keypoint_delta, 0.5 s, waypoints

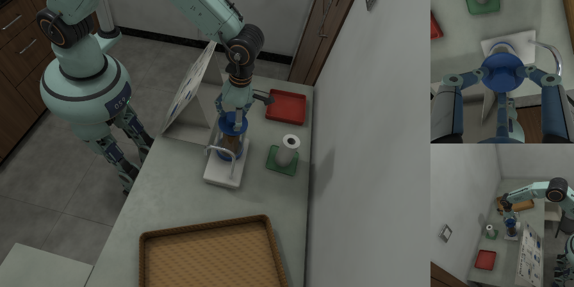R 76 608 510, -1 100 0, -82 -1 -57, 56, tips 0 -36 147, 32 18 146, -31 18 147. Base. Camera 828, 2 83 56, 100 -3 0

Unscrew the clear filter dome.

R499501500484500446520501553t500509500i490495501m511494500 B500500500
